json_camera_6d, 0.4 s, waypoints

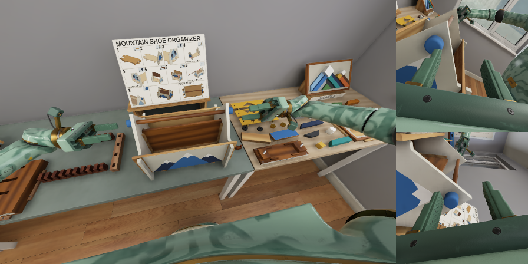R 192 -71 502, -98 14 -11, 5 -35 -93, 60. L -296 -2 446, 98 -14 11, 17 53 -83, 60. Base. Camera 628, 0 -62 -78
{"right": {"position": [0.192, -0.071, 0.502], "rotation": [0.171, 0.924, -0.342, 0.050, -0.355, -0.934], "gripper": 0.060}, "left": {"position": [-0.296, -0.002, 0.446], "rotation": [-0.057, -0.835, -0.547, 0.172, 0.532, -0.829], "gripper": 0.060}, "base": [0.000, 0.000, 0.000]}

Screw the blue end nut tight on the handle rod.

{"right": {"position": [0.199, -0.063, 0.488], "rotation": [0.174, 0.923, -0.342, 0.053, -0.356, -0.933], "gripper": 0.060}, "left": {"position": [-0.298, 0.006, 0.433], "rotation": [-0.058, -0.835, -0.548, 0.168, 0.532, -0.830], "gripper": 0.060}, "base": [0.000, 0.000, 0.000]}
